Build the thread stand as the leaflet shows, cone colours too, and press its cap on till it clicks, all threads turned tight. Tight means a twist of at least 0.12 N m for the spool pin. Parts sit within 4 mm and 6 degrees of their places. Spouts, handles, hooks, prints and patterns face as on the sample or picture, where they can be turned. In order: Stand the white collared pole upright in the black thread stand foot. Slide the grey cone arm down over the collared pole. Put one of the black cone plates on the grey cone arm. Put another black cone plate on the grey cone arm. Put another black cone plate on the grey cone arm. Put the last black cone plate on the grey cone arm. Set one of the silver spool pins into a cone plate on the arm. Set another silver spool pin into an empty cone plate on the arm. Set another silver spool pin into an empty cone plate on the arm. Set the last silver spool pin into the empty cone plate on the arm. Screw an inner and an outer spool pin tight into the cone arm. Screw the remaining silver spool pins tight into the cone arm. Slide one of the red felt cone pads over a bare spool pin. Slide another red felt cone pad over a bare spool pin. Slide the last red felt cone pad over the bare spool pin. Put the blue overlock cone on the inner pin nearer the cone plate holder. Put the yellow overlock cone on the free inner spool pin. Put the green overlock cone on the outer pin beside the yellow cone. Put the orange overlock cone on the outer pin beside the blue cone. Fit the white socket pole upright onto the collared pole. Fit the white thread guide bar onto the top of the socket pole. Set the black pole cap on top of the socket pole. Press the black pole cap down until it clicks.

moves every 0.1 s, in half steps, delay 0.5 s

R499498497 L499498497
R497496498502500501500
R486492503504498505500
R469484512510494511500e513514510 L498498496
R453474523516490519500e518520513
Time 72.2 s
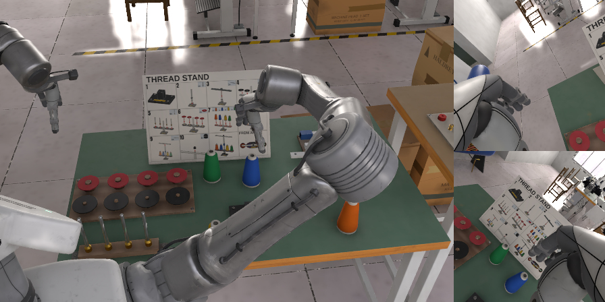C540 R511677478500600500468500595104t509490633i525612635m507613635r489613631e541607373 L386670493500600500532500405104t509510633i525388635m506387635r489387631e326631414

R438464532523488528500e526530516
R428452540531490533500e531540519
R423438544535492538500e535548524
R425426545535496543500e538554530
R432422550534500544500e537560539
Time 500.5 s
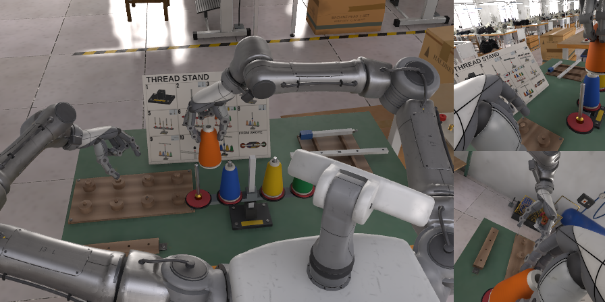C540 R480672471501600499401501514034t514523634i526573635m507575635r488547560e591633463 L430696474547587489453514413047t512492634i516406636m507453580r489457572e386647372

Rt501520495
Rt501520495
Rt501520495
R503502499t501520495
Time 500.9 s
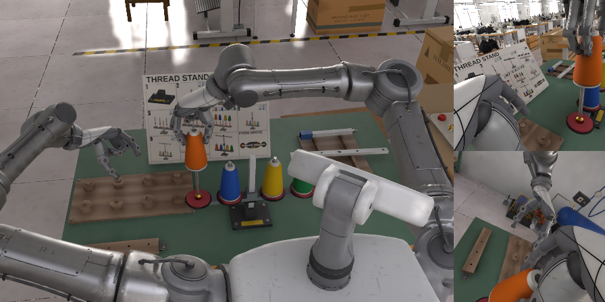C540 R475677473500600501401500515034t514524634i526573635m507575635r488547560e588636463 L431696474547587489453514413047t512492634i516406636m507453580r489457572e386647372

R502514504t501520495
R500532507t501520495
R501550506t501520495
R503564502t501520495
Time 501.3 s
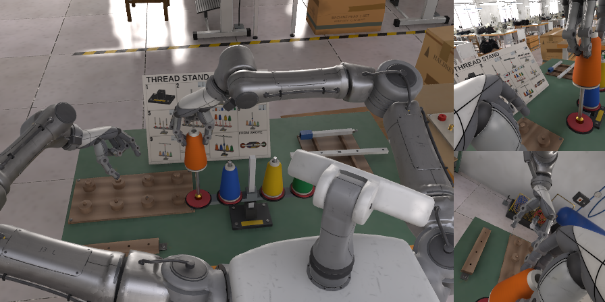C540 R475677473500600501401500515034t514524634i526573635m507575635r488547560e589636463 L431696474547587489453514413047t512492634i516406636m507453580r489457572e386647372

R503572499t501520495
R501570498t501520495e496536510
R501564498t501520495
R503556499t501520495
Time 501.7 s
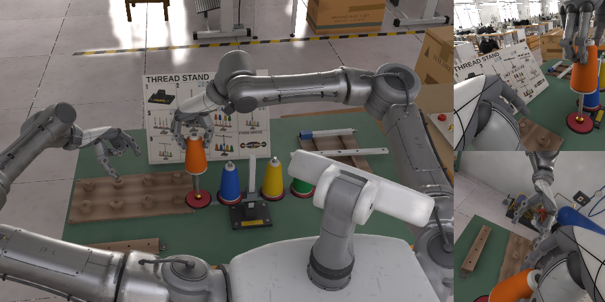C540 R475683475500600501401500515034t514524634i526573635m507575635r488547560e589640465 L431696474547587489453514413047t512492634i516406636m507453580r489457572e386647372

R504544498t501520495
R504536498t501520495
R502522501t501520495
R501514506t501521495m500491497
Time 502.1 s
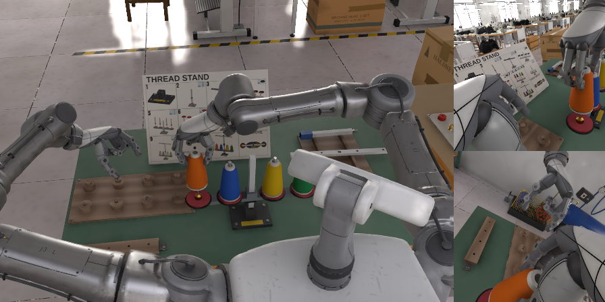C540 R475699475500600501401500515034t514524634i526573635m507575635r488547560e589648467 L431696474547587489453514413047t512492634i516406636m507453580r489457572e386647372

R502508501t501521495
R502504497t501520495
R502502497t501520495
R502502497t502520495
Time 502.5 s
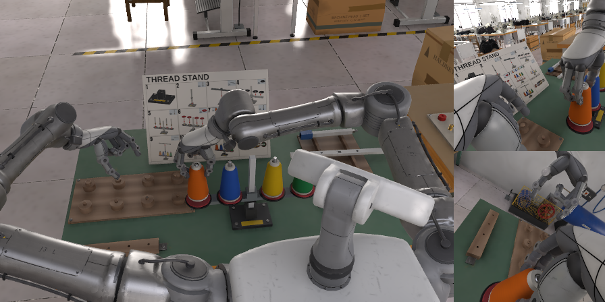C540 R475707475500600501401500515034t514524634i526573635m507575635r488547560e589653468 L431696474547587489453514413047t512492634i516406636m507453580r489457572e386647372

Rt502520495
Rt502520495
Rt502520495i498490497
Rt502520495
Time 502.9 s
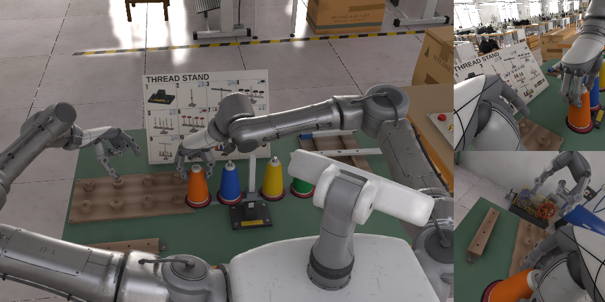C540 R475709476500600501401500515034t514524634i526573635m507575635r488547560e589654468 L431696474547587489453514413047t512492634i516406636m507453580r489457572e386647372

Rt502520495
Rt502520495
Rt501515497i499493499m499493498
Rt500505499i500498499m500497499
Rt500499500i500501500m501500500
Rm500501500
R503496499i500501500m500501500
R503486499t500499500m500501500
R503472499t500497500i500503500m500503500
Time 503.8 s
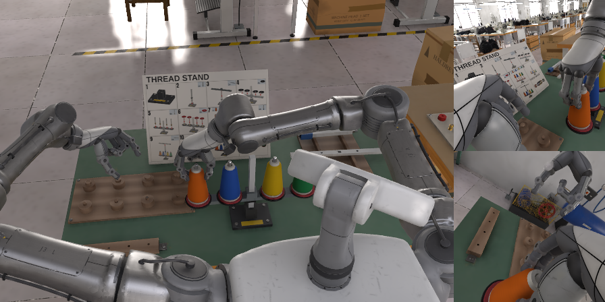C540 R475709476500600501401500515035t514523634i526574636m507575635r488547560e589654468 L431696474547587489453514413047t512492634i516406636m507453580r489457572e386647372

R502464497t499494500i500508500m500507500r500499503
R502460497t499494500i500509500m500508500r501497507
R510446504500504500500t499497500r501497507e501468494
R521436515500508500500i499503500m499502500r500498507e512458491
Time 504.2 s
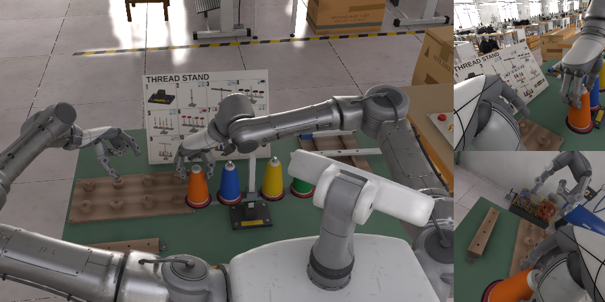C540 R475708476500600501401500515038t514522634i526576635m507577635r488547560e589654468 L431696474547587489453514413047t512492634i516406636m507453580r489457572e386647372

R549456539497516501500
R576488563494524501500r500500503
R591512577494530501500
R589522576496530502500
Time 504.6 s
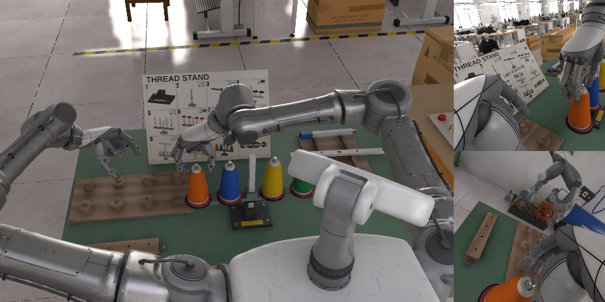C540 R476699476500600501401500516053t513516634i526584635m508585635r489544566e590648467 L431696474547587489453514413047t512492634i516406636m507453580r489457572e386647372

R587526572497530501500r500500501
R587528572497530501500e558516494
R589528574496530502500e555514491
R589530574496528502500
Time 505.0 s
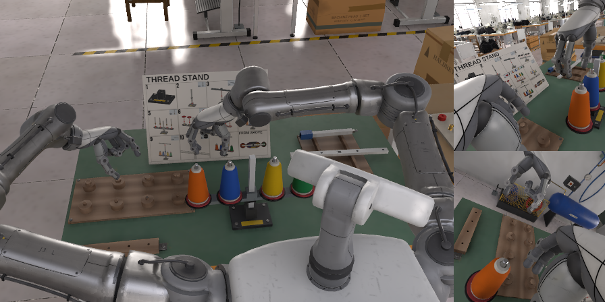C540 R489695488499600498405500532053t513516634i525585635m507585635r489544571e602647466 L431696474547587489453514413047t512492634i516406636m507453580r489457572e386647372

R590530575496528502500
R589530574496530502500
R587530572498530503500
R587530572498530503500
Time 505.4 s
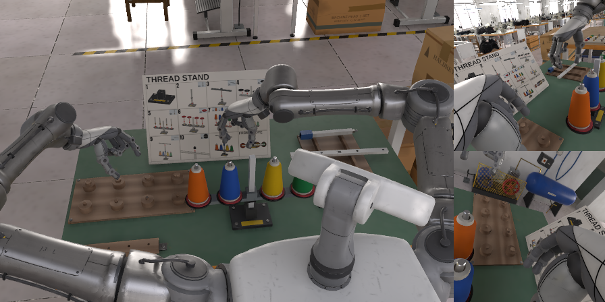C540 R508701505497600495415500553053t513516634i525585635m507585635r489544571e616650465 L431696474547587489453514413047t512492634i516406636m507453580r489457572e386647372

R587530572498530503500e526516492
R589530574498530503500
R589528574498530503500
R587530572500530504500
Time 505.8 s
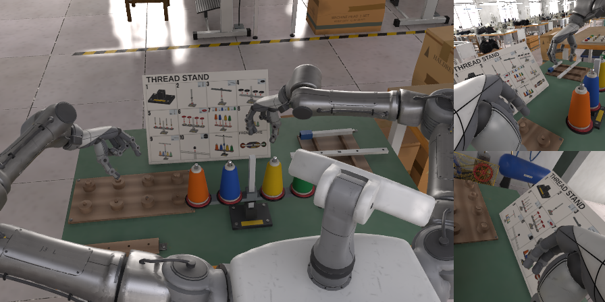C540 R526708521493600493428500570053t513516634i525585635m507585635r489544571e626656463 L431696474547587489453514413047t512492634i516406636m507453580r489457572e386647372

R587532572500530504500
R588530571501528503500
R587532572501528503500e492520505
R585534571500530504500
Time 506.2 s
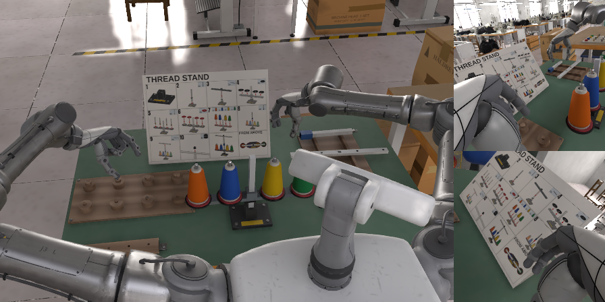C540 R545715537489599492446500584053t513516634i525585635m507585635r489544571e632660461 L431696474547587489453514413047t512492634i516406636m507453580r489457572e386647372

R582536569500528504500
R576542563501526503500
R563548551501522503500
R545550537502516501500
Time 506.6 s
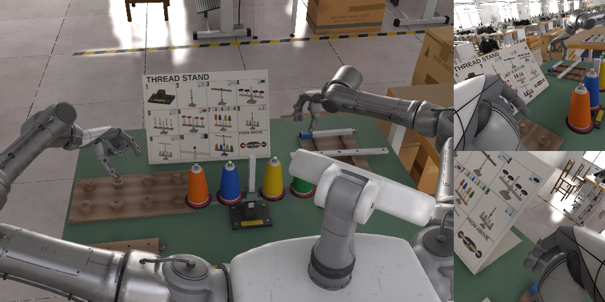C540 R563722554484599494465500594053t513516634i525585635m507585635r489544571e633665461 L431696474547587489453514413047t512492634i516406636m507453580r489457572e386647372

R523546519
R509538505503504499500
R499524497
R499508497
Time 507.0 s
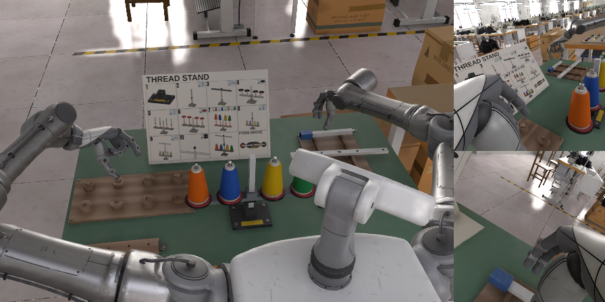C540 R579732568480598496484501599053t513516634i525585635m507585635r489544571e629672463 L431696474547588489453514413047t512492634i516406636m507453580r489457572e386647372

hold
hold
hold
hold
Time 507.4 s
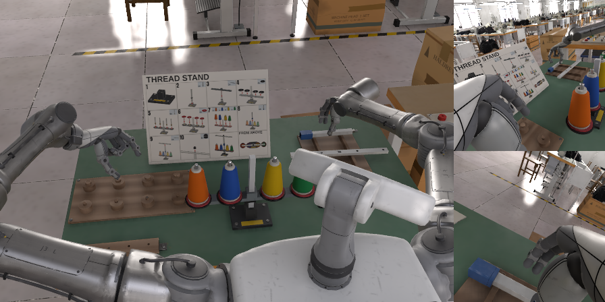C540 R583740571480598497488500599053t513516634i525585635m507585635r489544572e627678464 L431696474547587489453514413047t512492634i516406636m507453580r489457572e386647372

hold
R500498496
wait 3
R501504498t501504500i500497500m500496500
R501510498t501507500i500493500m500493500
R500512500t502510500i500490500m500490500
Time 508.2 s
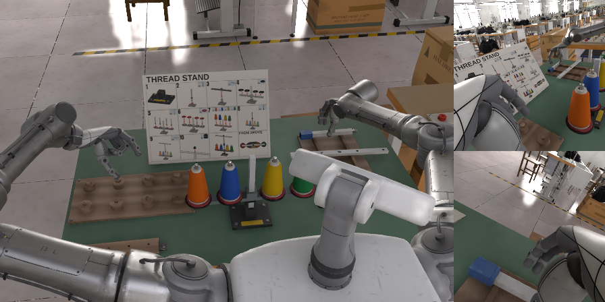C540 R582740571480598498488500599053t513516634i525585635m507585635r489544572e627678463 L431696474547587489453514413047t512492634i516406636m507453580r489457572e386647372

R500512500t502511500i500489500m500490500
R499514497t500502500i500499500m500499500
R499514497t500508498i500496499m500496498r500500498
R501512498t500501500i500497500m500497500r500499500
R500510500t500503500r500500501
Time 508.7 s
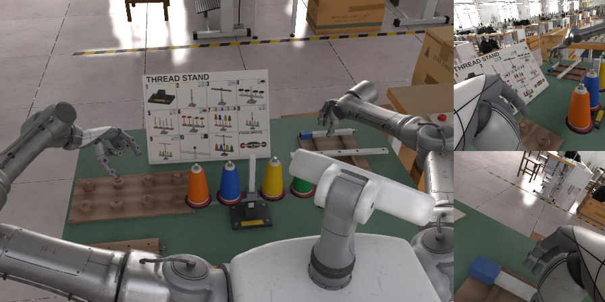C540 R582742571480598498488500599043t514521634i525581635m507580635r489544572e626679464 L431696474547587489453514413047t512492634i516406636m507453580r489457572e386647372

R501506498t500501500i500499500m500500501r500500501
Rt501511497i500495498m500495498r500501498
Rt500501500i500499500m500499500r500500499
Rt500503500i500498500m500497499
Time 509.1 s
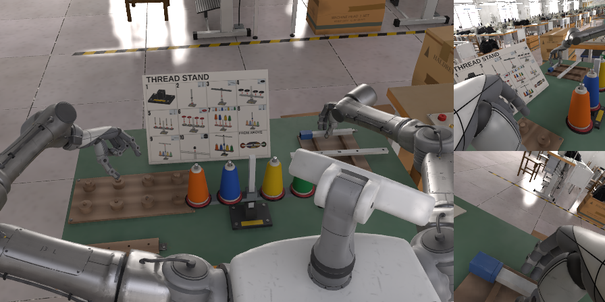C540 R582745571480598498488500599028t515529633i525574635m507573634r489544571e625681464 L431696474547587489453514413047t512492634i516406636m507453580r489457572e386647372

Rt500508498i499495499m500495498r500500497
Rt499497501i500500501m500500501r500500501
Ri501499501m500498502
Rt500507498i500497499m500498499r500500501
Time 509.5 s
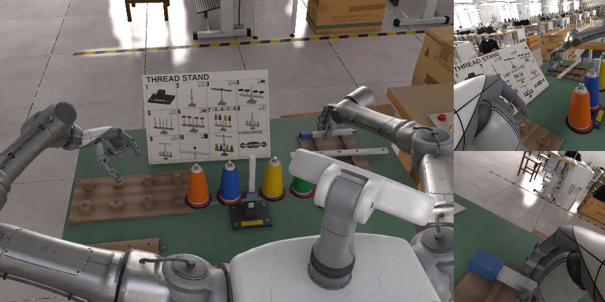C540 R582747572480598498488500599017t516535632i525569634m507569634r489544570e624682464 L431696474547587489453514413047t512492634i516406636m507453580r489457572e386647372

Rt502525492i498488496m500489495r500500497
Rt504535485i497484494m499485492
Rt503530486m499485493r500500497
R502494497t503529487i498483494r500500497
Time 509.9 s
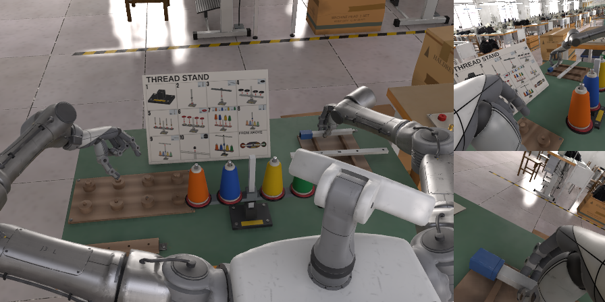C540 R582747572480598498488500599017t516535633i525568635m507568635r489543570e624682464 L431696474547587489453514413047t512492634i516406636m507453580r489457572e386647372

R500474496t503528487r500500497e495482504
R495450492499498497500t502528487i498483493r500501497
R474430474501492487500t502529486r500501497
R447426453502486473500t502529486r500501497
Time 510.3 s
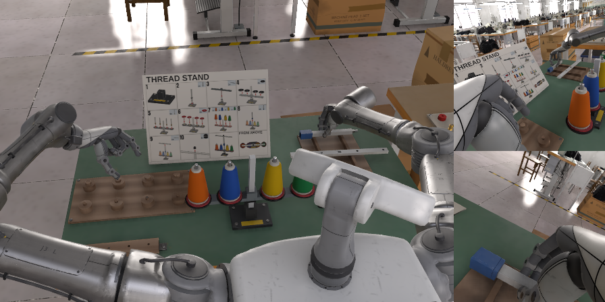C540 R582747572480598498488500599010t517539633i525566635m506565634r489543568e624682464 L431696474547587489453514413047t512492634i516406636m507453580r489457572e386647372

R428428437505480465500t502529487r500501497
R418438428506476459500t502529487
R413446420510474457500t502529487r500501499e479444504
R412450418513472456500t502529487r500501499e468444506
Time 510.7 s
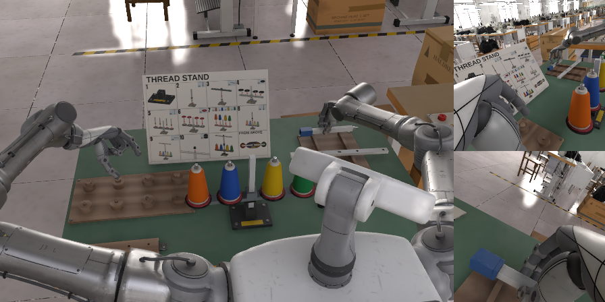C540 R581740571482598497487500599010t517539633i526565635m507565634r489544564e626675464 L431696474547587489453514413047t512492634i516406636m507453580r489457572e386646372

R413452416513472456500t502529486
R414452414517472457500t502529486
R420452413521470459500t502529486
R421450411522470460500t502529486
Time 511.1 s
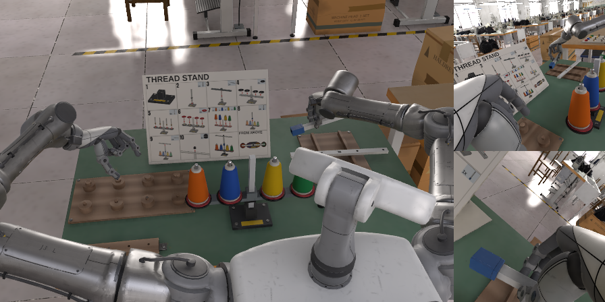C540 R566726557509600502472501596010t517539633i526565635m507565634r489545561e626662464 L431696474547587489453514413047t512492634i516406636m507453580r489457572e386646372

R427452413523470463500t502529487e447454502
R430450412527466465500t502529487e449450499
R437448412527466467500t502529486
R442446410527464472500t502529486
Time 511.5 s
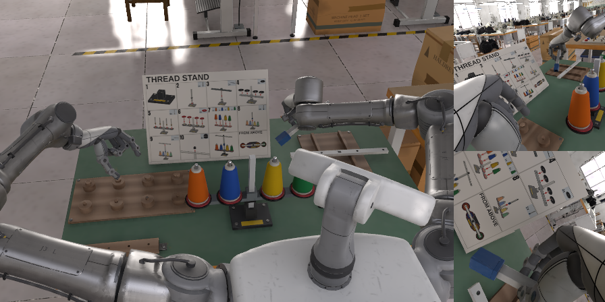C540 R549716540538591520453500588010t517539633i526565635m507565634r489546560e619652465 L430696474547587489453514413047t512492634i516406636m507453580r489457572e386647372

R450442413529462476500t502529487
R457438414530460478500t502529487
R461436415529456480500t502529487e492456486
R467432416527454484500t501529487e505454480
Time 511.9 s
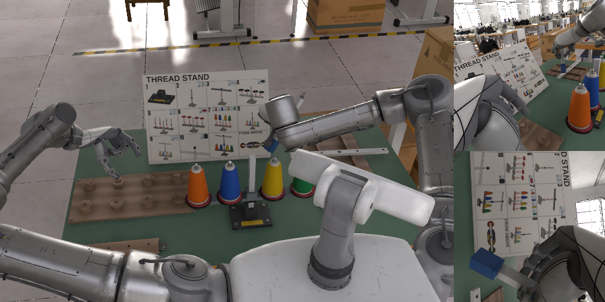C540 R534704523552572547434499575010t517539633i526565635m507565634r489546560e609642464 L431696474547587489453514413047t512492634i516406636m507453580r489457572e386647372

R475432419525454490500t501529487e523460479
R480430422523452493500t501529487
R484434427522450495500t501529487
R490442433519452495500t501529487
